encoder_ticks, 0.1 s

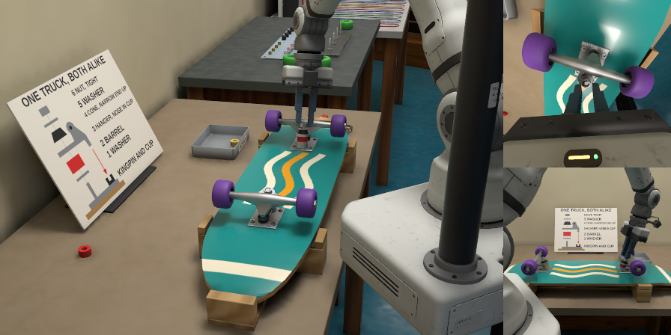R joints -2 35 102 12 54 12, 556 55 967, -19 17 -97, -33 -94 -10, 18. Torso joints 553. Base. Camera -651 718 1489, 83 -36 -43, -41 -91 -3
2027,2446,3212,2189,2665,2184,18,553,0,0,2048

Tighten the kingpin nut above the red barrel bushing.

2031,2446,3212,2190,2664,1886,18,553,0,0,2048
